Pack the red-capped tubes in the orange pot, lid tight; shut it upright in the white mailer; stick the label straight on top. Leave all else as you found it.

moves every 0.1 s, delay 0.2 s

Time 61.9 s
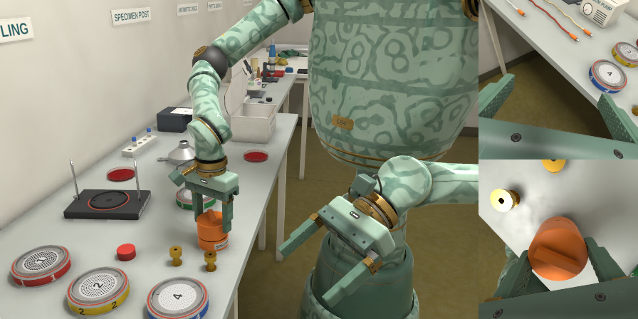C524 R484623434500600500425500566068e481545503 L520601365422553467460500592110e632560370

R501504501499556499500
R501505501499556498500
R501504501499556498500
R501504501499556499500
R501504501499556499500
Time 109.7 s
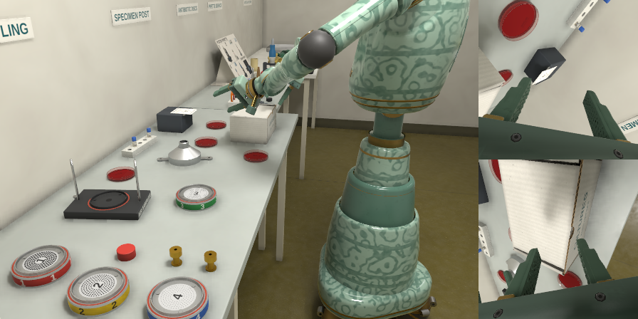C524 R535599611450587496586550508049e594552678 L482591586424543549445417489065e543532501

L494497502
L500499499499500501495
L501500499500500500500
L501500500500500500495
hold
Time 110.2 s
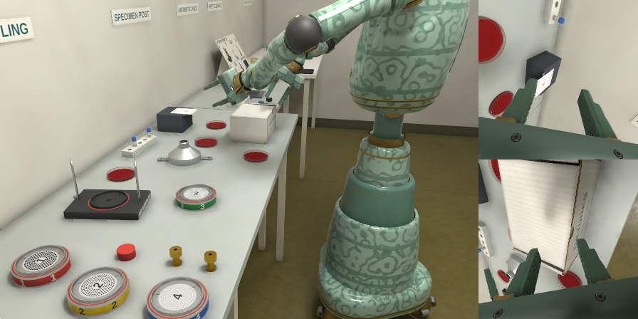C524 R535599611450587496586550508049e594552678 L475589589423544547457411512055e540527505

L501500500500500500495
hold
L500500500500500500495 B502496500
B507489500
L500500502500500500496 B512481500
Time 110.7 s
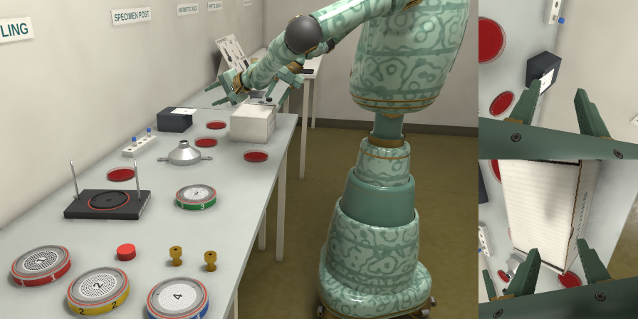C524 R535599611450587496586550508049e594552679 L475589589424544547457411512040e540528506

B517473500
B521467500
B523462500
B524460500
B525460500
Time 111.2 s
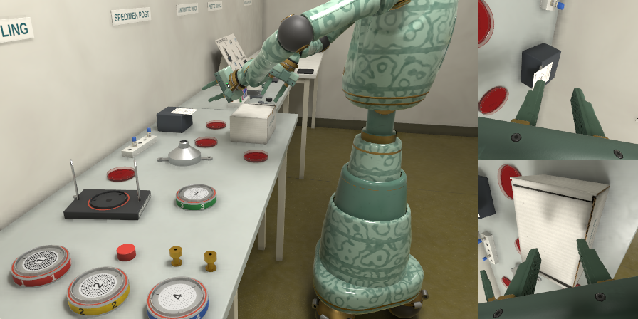C524 R531599623450587496586550508049e590552691 L471589602424544547457411512036e536528518

B524461500
B522464500
L501499499 B520469500
B516475500
B511483500
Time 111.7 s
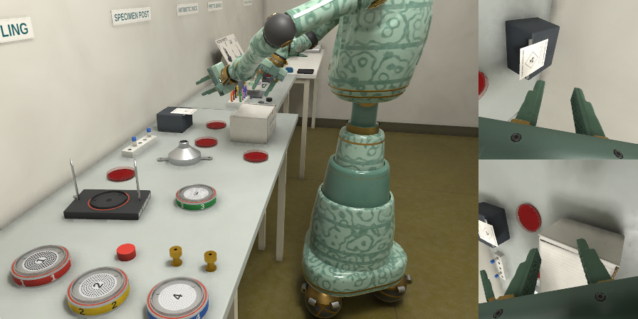C524 R523599648450587495586550508049e583552715 L464589626424544547456411512036e529528542

B505492500
hold
hold
hold
hold
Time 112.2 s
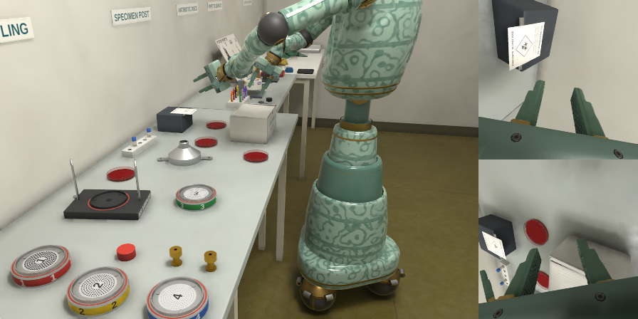C524 R520599657450587495586550508049e580552724 L461589635424544547457411512036e526528551

hold
hold
hold
hold
hold
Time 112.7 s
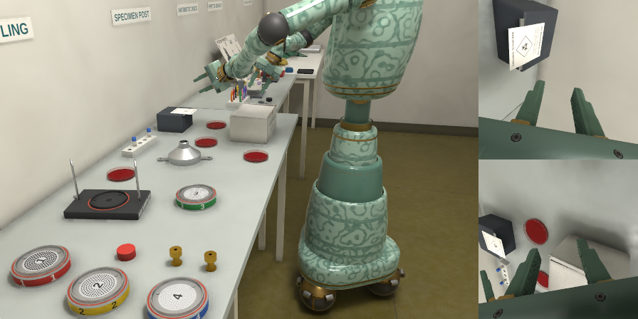C524 R521599656450587496586550508049e580552724 L461589635424544547457411512036e526528551

L500517501
L500534502
L500541503
L500537502
L501523501
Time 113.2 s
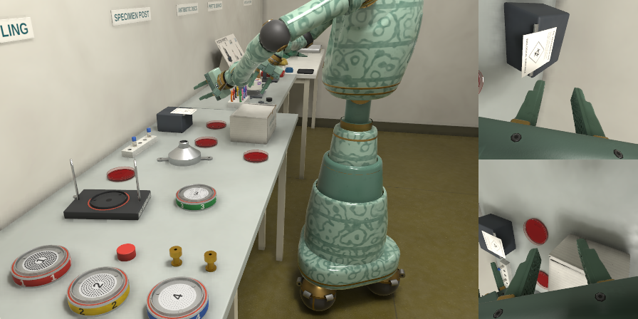C524 R521599656450587496586550508049e580552724 L461598635424544547457411512036e527533553

hold
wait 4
L500499500
hold
L500499500
hold
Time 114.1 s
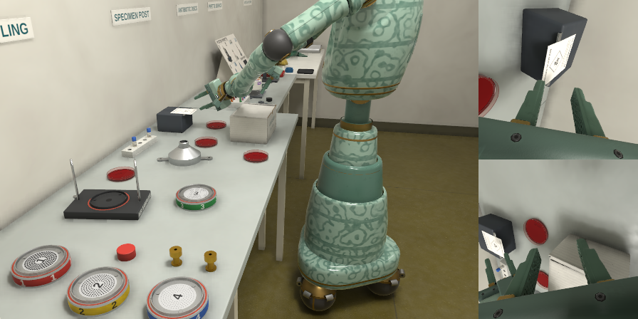C524 R521599656450587496586550508049e580552724 L461606636424544547457411512036e530540558

hold
L497512500e501504508
L494523501500501499500
L490521503
L485512504500500500500
L483505505
L484501504
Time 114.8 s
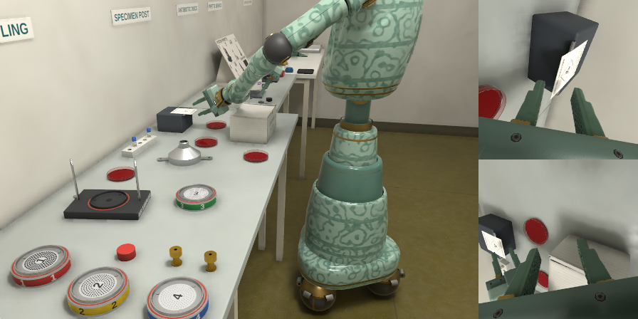C524 R520599656450587496586550508049e580553724 L458613636424544548456411513036e531543563

L490499502
L497498501500500500495
L500498500
L500497499500500500495
hold
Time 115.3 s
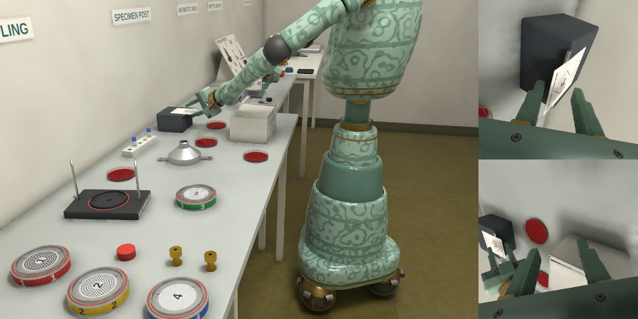C524 R520599656450587496586550508049e580553724 L452615638424544548456411513031e532545570

L501499500500500500495
hold
L501499500500500500495
L500499500
L500499500500500500495
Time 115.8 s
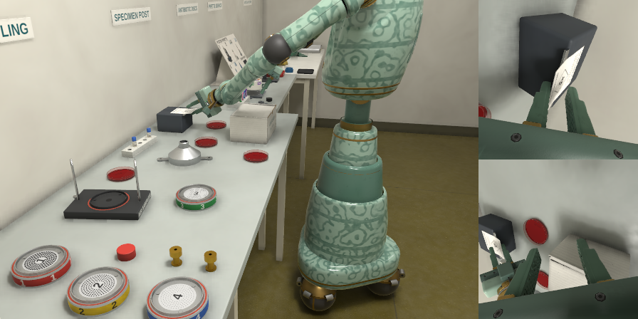C524 R521599656450587496586550508049e580553724 L452614638424544548456411513016e531544570

hold
L500500500500500500497
hold
L501500500500500500497
hold
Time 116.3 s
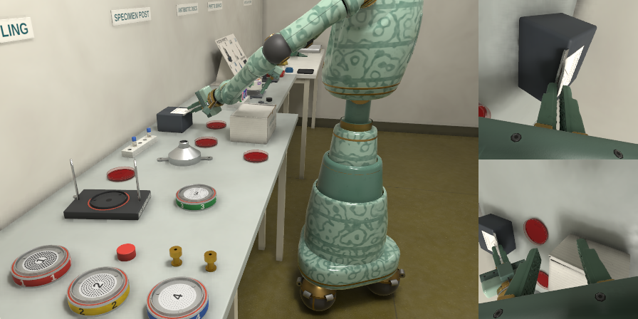C524 R521599656450587496586550508049e580553724 L452614638424544548456411513006e531545570

hold
hold
L500498500
L500493500
R500499499501498501494 L501486500
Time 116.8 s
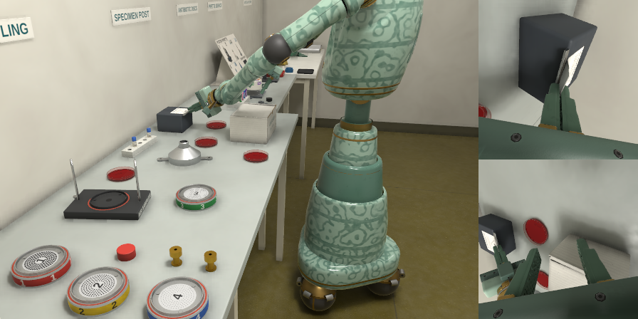C524 R521599656450587496586550508049e580553724 L452614638424544548456411513000e531544570

R497495492506487505500 L506475499
R495492485512475510500 L513466496
R493490481514470513494 L527468491e494477465
R493490480514469513500 L541475487e500483461
R494490480514469513494 L550482484e507491460
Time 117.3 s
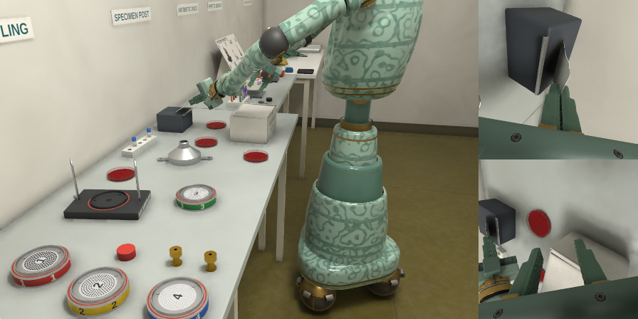C524 R519597652443582492575556535036e576549724 L456602637424544548456411513000e527535558

R494490480514469513500 L556488482e513498462
R495490480514469513494 L558490481e516501465
R495490480515469513500 L559490481501501501500e518503468
R495490480515469513495 L559490482e519504471
R495490480514469513500 L558490481500500501500e520505474
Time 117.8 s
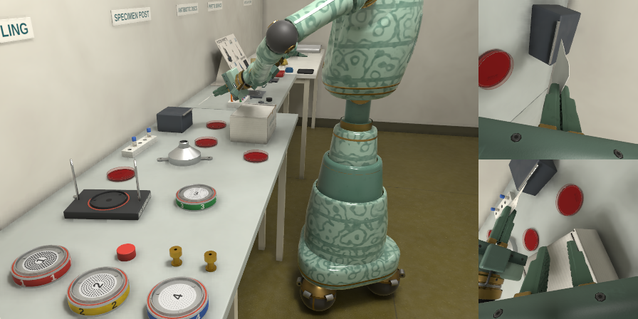C524 R515592642434572477532554578025e570542724 L481595628425545548456411513000e532533541

R496491480514469513495 L558490481e521506476
R497491480514469513500 L557492482e522508479
R497491480514470512495 L547502485e519510486
R497491480514469512500 L534511489
R497491481514469513497 L518510495
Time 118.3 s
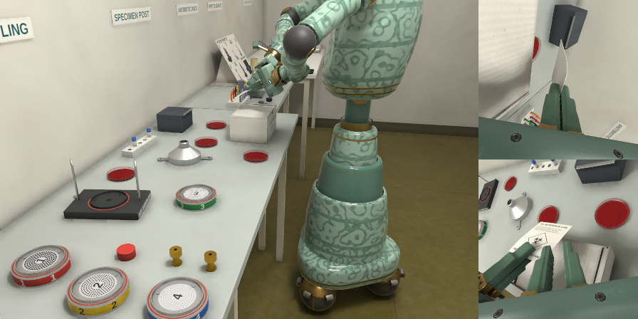C524 R513587631437564457469530590015e562528723 L513590618424544548456411513000e543535527

R497492482513471512500
R499495489509482507497
hold
hold
hold
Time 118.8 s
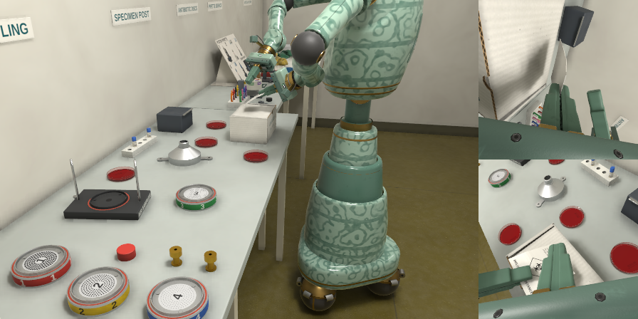C524 R511584622450564443425500566000e553511715 L522593615424544548457411513000e547539525

hold
hold
L500500499
hold
hold
L501500500
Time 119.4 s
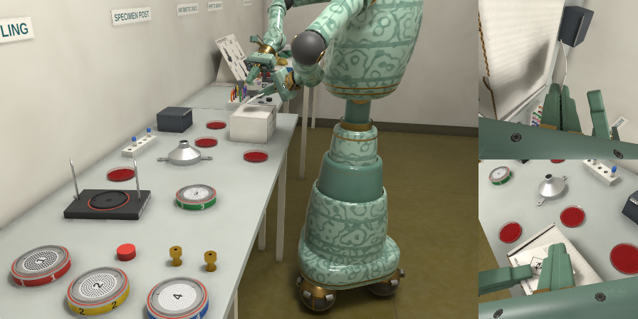C524 R511584622450564443425500566000e553511715 L522593615424544548457411513000e547539525

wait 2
R498513497 L501509499
R496526494 L501517498
R496532493 L501520498
R496531494 L501518499
R497527496 L501517500
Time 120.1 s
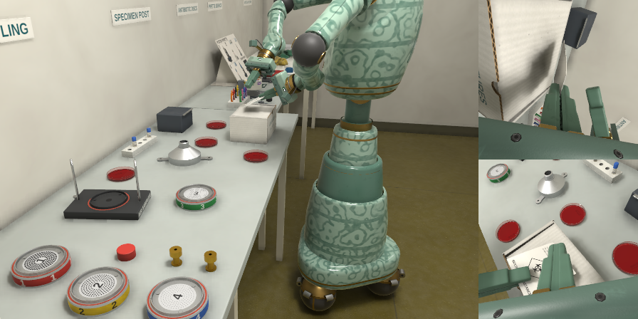C524 R510589621450564442425500566000e554515713 L523597615424544548457411513000e548540526

R499523497 L501516500
R500520499 L501510500
R500518500
R500514501
R501510500
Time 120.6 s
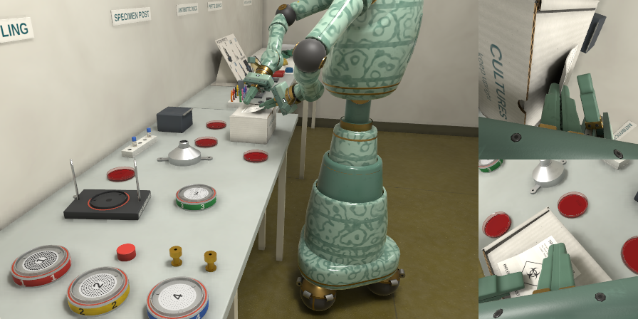C524 R509604619450564442425500566000e556528708 L523605615424544549457411513000e549544528

R500505500
hold
hold
hold
R500503501 L500496500500500500514
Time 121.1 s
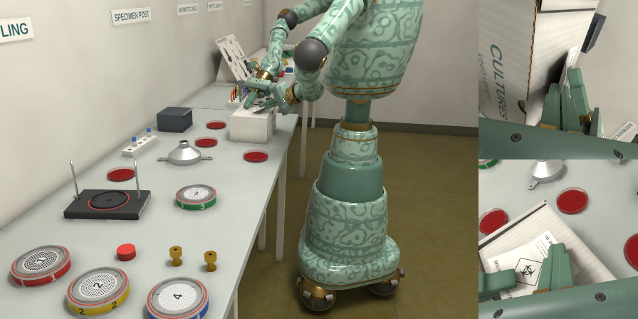C524 R509607618449564442425500566000e557531707 L523605615424544548457411513000e549544528

R499502501 L500493500e496496499
R499501501
L504498499
L514497495
L525497490500500500511
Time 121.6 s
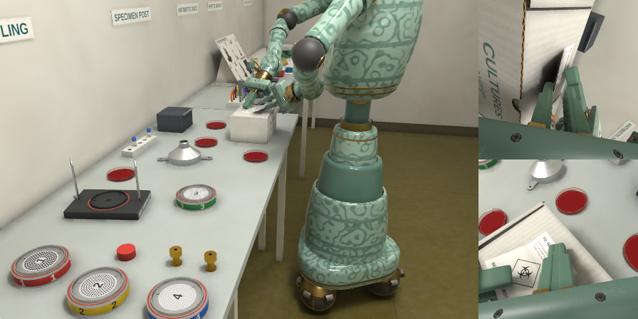C524 R509607619449564442425500566000e557531707 L523604615424544548457411513014e548543528

L524493477
R502502500 L517488466500500500512
R508502498 L511485460e514470468
R516502496 L509485457500500500513e515465468
R520502495 L507484457
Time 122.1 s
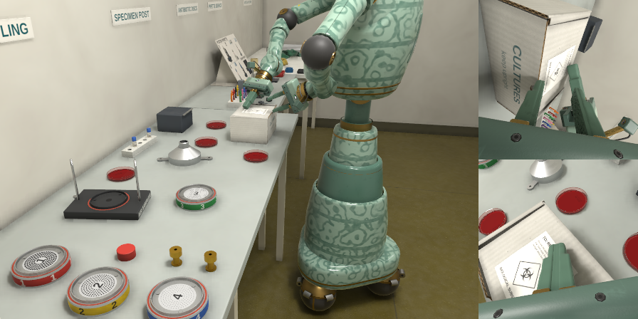C524 R509607619449564442425500566000e557531707 L532600605424544548456411513037e554540519

R520503494 L507485460
R520503494 L505491476
R521503495 L501497492
R520503495
R519500496501500499510
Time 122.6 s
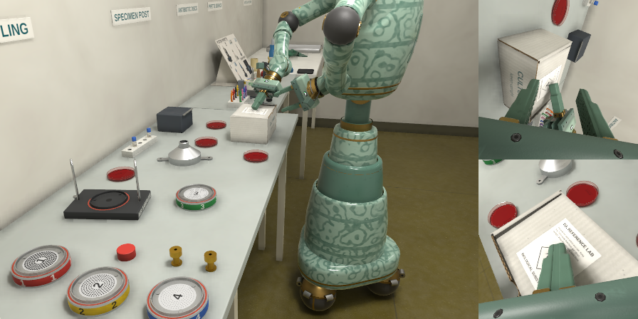C524 R520608615449564442425500566000e559535709 L537593585424544548456411513050e564522505

R515485500501500500508
R512469507500500500522
R519467519
R527471528500500500526
R531474533
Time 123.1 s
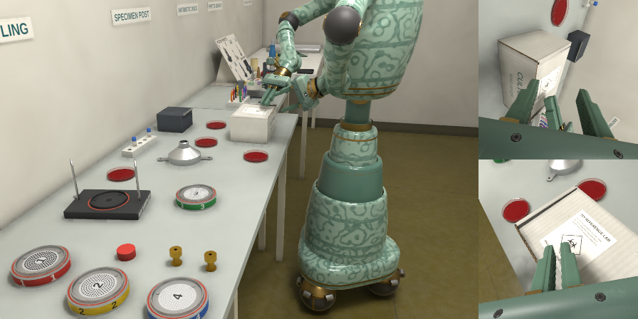C524 R527601616449564442425500566024e559533712 L536593585424544548456411513050e564522505

R529476531
R518485519
hold
hold
hold
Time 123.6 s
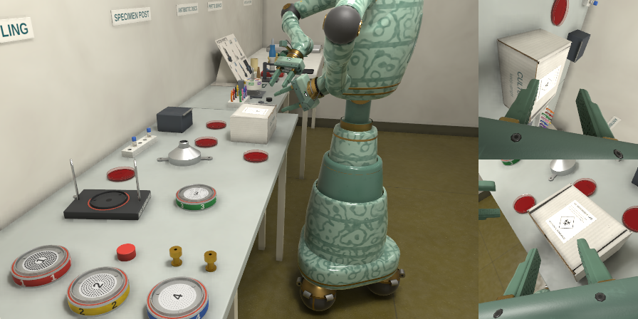C524 R541588630449564442425500566050e564526729 L536593585424544548456411513050e564522505

hold
hold
hold
hold
hold
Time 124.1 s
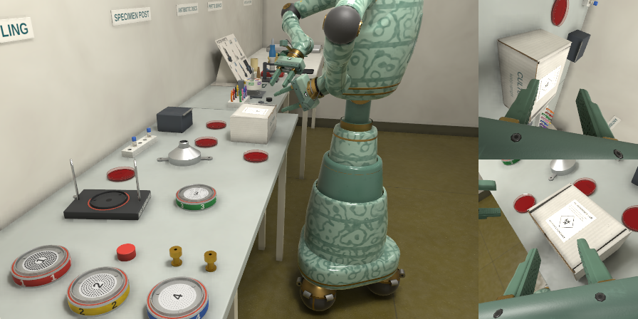C524 R541588630449564442425500566050e564526729 L536593585424544548456411513050e564522505

hold
hold
hold
hold
hold
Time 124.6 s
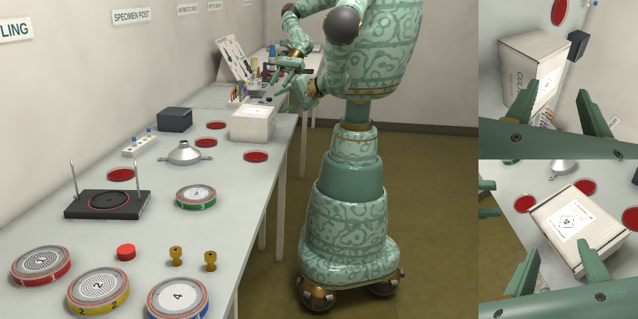C524 R541588630449564442425500566050e564526729 L536593585424544548456411513050e564522505

hold
hold
hold
hold
hold
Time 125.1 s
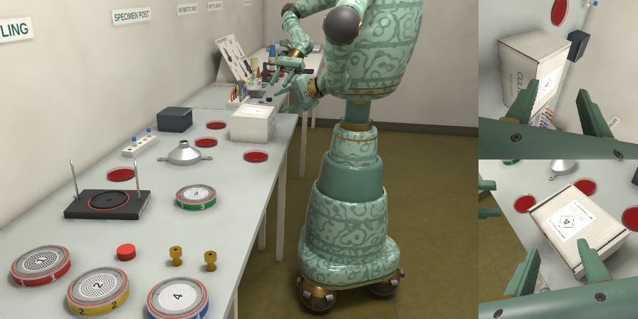C524 R541588630449564442425500566050e564526729 L536593585424544548456411513050e564522505

done
